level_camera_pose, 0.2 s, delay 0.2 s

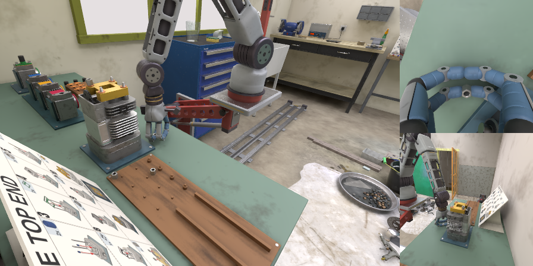R -124 444 654, 9 100 -1, -14 0 -99, 0, tips 19 -8 126, 18 4 125, -18 13 130, -18 -13 129. Camera 445, 4 53 85, 100 -7 0
R469611413509600499486500401000t500500500i500500500m500500500r500500500

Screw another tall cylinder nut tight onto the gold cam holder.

R469607413509600499487500401009t500496504i500508506m500500501r500500501
